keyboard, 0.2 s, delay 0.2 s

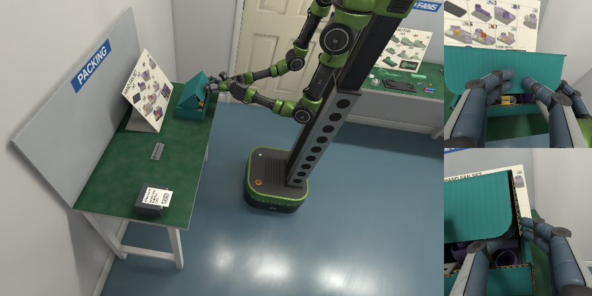R -34 967 1295, -99 3 12, 13 6 99, 9, tips 0 -12 145, 12 13 145, -12 15 147. L -13 913 1195, -89 35 29, 28 -6 96, 14, tips 0 16 145, 12 -14 146, -12 -16 147. Base. Camera 1083, 6 78 63, 100 -8 0

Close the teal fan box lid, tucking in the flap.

R> d13 r6 w28 q1 l5 thumb 0 -4 0 index 0 1 0 middle 0 2 0 L> z3
